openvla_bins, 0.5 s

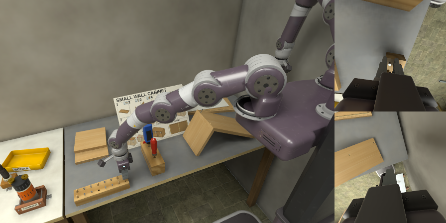R 579 -146 1140, 2 82 57, 98 -13 15, 0. L -202 298 989, 1 82 57, 38 52 -76, 20. Base. Camera 1659, -2 -82 -57

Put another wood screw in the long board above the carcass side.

128 128 128 128 128 128 0 129 128 128 128 128 128 0 128 128 128
